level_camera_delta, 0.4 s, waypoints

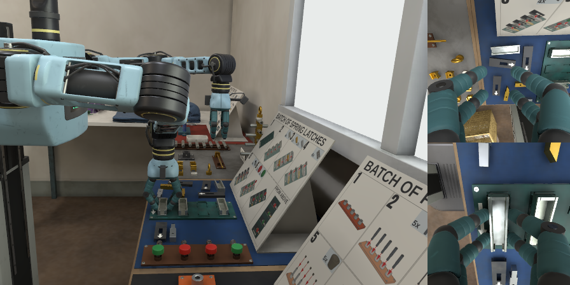R -125 394 880, 0 100 0, 99 0 11, 20, tips 19 -18 131, 19 18 131, -19 18 131, -19 -18 130. L 25 232 1093, 0 100 0, 6 0 -100, 29, tips 19 23 131, 19 -23 131, -19 -23 131, -19 23 131. Base. Camera 419, 1 24 97, 100 -4 0

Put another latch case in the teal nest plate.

R501487500500501499507t500496500i500503500m500503500r500497500 L502530497500542500501t500500500i500500500m500500500r500500500 B500500500
